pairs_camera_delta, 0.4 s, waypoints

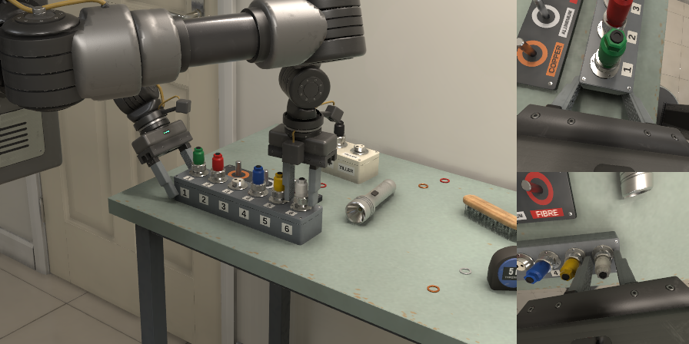R 75 42 1520, 0 92 40, 86 21 -46, 36. L -142 25 1686, 48 88 -2, -61 32 -73, 70. Base. Camera 723, 1 -92 -40

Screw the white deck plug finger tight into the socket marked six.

R: position x=+0 y=+0 z=+0 rotation rx=+0.5 ry=-52.0 rz=-22.9 | L: position x=+0 y=+0 z=+0 rotation rx=+0.0 ry=+0.1 rz=+0.1 grip=-10 | base forward=+0 left=+0 turn_left=+0.0
